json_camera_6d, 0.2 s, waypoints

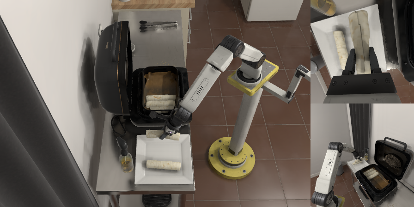R 34 142 1465, -43 53 73, 11 -77 62, 27. Camera 1368, -3 -63 -78
{"arm": {"position": [0.034, 0.142, 1.465], "rotation": [-0.895, -0.353, -0.272, 0.115, -0.773, 0.624], "gripper": 0.027}}

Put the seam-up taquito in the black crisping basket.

{"arm": {"position": [0.033, 0.090, 1.460], "rotation": [-0.900, -0.332, -0.284, 0.099, -0.789, 0.607], "gripper": 0.026}}
